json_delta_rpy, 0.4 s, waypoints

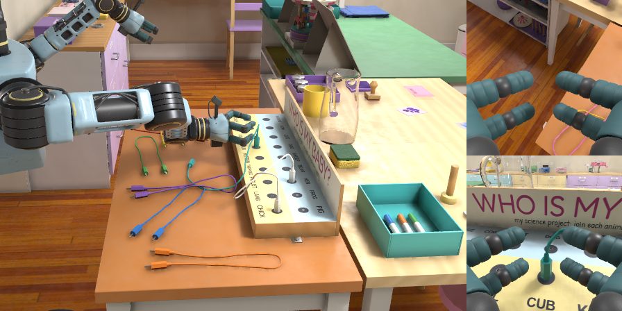R 685 -45 102, 97 -23 -4, -23 -97 0, 31, tips 19 -24 109, 19 23 109, -19 24 109, -19 -24 109. L 592 481 237, 75 15 -64, 20 -98 0, 18, tips 19 17 109, 19 -17 109, -19 -17 109, -19 17 109. Base. Camera -73 -1308 696, 44 80 -42, 88 -47 2

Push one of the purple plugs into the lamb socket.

{"right": {"position": {"x": -48.6, "y": 24.6, "z": 8.3}, "rotation": {"roll": 3.5, "pitch": 14.7, "yaw": 0.5}, "grip": 0.42, "thumb": {"thumb_x": 0.0, "thumb_y": -11.3, "thumb_z": 10.1}, "index": {"index_x": 0.0, "index_y": 11.7, "index_z": 10.3}, "middle": {"middle_x": 0.0, "middle_y": 11.8, "middle_z": 10.3}, "ring": {"ring_x": 0.0, "ring_y": -11.7, "ring_z": 10.3}}, "left": {"position": {"x": 0.0, "y": 0.1, "z": -0.2}, "thumb": {"thumb_x": 0.0, "thumb_y": -0.2, "thumb_z": -0.1}, "index": {"index_x": 0.0, "index_y": -0.3, "index_z": 0.1}, "middle": {"middle_x": 0.0, "middle_y": -0.3, "middle_z": 0.1}, "ring": {"ring_x": 0.0, "ring_y": 0.3, "ring_z": 0.1}}}
